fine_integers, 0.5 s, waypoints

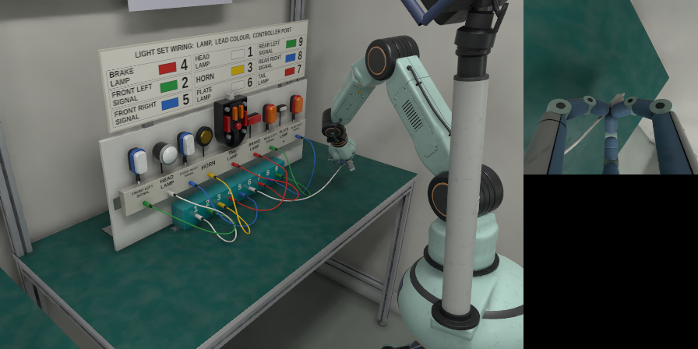R 443 -372 96, 2 -61 -79, -93 -31 21, 5, tips 0 -11 132, 8 5 129, -9 6 132. Base. Camera -205 989 774, 54 -71 -44, -79 -62 2
44281,-37219,9570,21332,-14276,5101,501,0,-1120,13179,826,456,12897,-911,596,13205,0,0,0

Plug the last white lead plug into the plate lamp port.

49510,-35142,13601,24940,-7870,7855,0,0,-522,12787,319,248,12694,-37,46,12604,-3,-3,-2
